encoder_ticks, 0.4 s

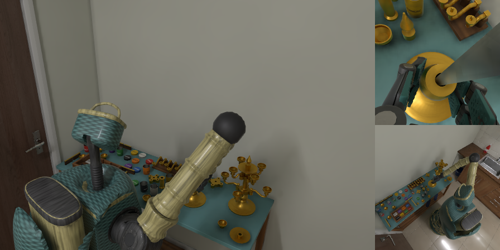R joints 147 16 22 131 -63 1 11, 612 -30 78, 29 47 -83, 85 -53 -1, 47. Torso joints 518. Camera -463 -869 1174, 68 57 -46, 66 -75 4
3716,2235,2293,3540,1331,2064,2174,47,518

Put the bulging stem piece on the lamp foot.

3716,2223,2284,3542,1335,2077,2174,38,518
